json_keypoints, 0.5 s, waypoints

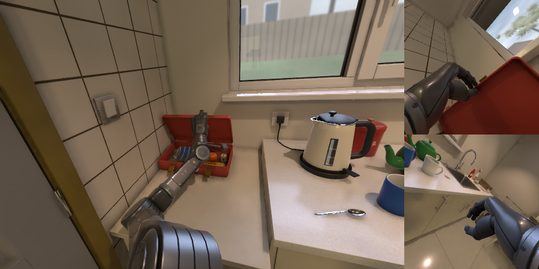R 485 -80 1023, 42 5 -91, 90 10 42, 20, tips 15 29 124, 23 64 125, 6 65 125, -10 40 66, -21 39 60. L 234 858 1109, 29 96 -1, -1 -1 -100, 3, tips 15 -36 125, 23 -54 125, 7 -54 125, -10 -43 56, -22 -42 51. Base. Head 76 23. Camera 57 94 1367, 19 89 -41, 97 -24 -8
{"right": {"points": [433.9, -86.0, 1131.6, 466.4, -82.1, 1014.4, 502.7, -78.1, 1031.6], "thumb": [15.0, 29.0, 124.2], "index": [23.4, 64.1, 125.1], "middle": [6.4, 64.6, 125.0], "ring": [-9.8, 40.2, 65.9], "little": [-21.0, 39.5, 59.6]}, "left": {"points": [198.6, 743.7, 1109.8, 233.8, 858.3, 1097.6, 233.9, 858.5, 1120.2], "thumb": [14.9, -36.1, 125.2], "index": [23.4, -53.8, 125.4], "middle": [6.6, -53.6, 125.2], "ring": [-10.1, -43.1, 55.8], "little": [-21.9, -42.0, 51.2]}, "base": [0.0, 0.0, 0.000], "head": [1.331, 0.401]}

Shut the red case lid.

{"right": {"points": [433.8, -86.5, 1131.8, 466.2, -82.4, 1014.5, 502.5, -78.5, 1031.6], "thumb": [15.0, 29.1, 123.9], "index": [23.4, 64.1, 125.2], "middle": [6.4, 64.5, 125.2], "ring": [-9.9, 40.4, 65.8], "little": [-20.7, 39.5, 59.7]}, "left": {"points": [189.8, 727.0, 1093.0, 225.2, 841.9, 1087.2, 225.1, 841.2, 1107.2], "thumb": [16.8, -53.1, 119.2], "index": [22.3, -48.6, 123.5], "middle": [6.4, -51.5, 124.4], "ring": [-10.4, -42.6, 55.9], "little": [-21.2, -41.1, 52.0]}}
